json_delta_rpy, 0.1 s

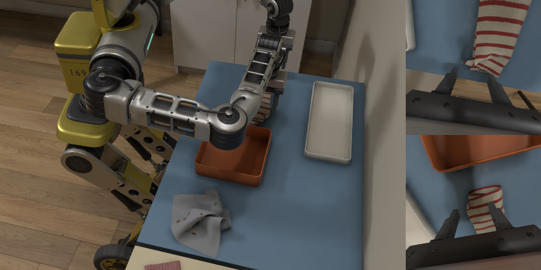R 430 0 60, 0 0 -100, -99 16 0, 60. L 459 206 61, 0 0 -100, -99 16 0, 60. Base. Camera 377 -963 939, -9 68 -73, 99 12 -1

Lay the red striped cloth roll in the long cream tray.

{}
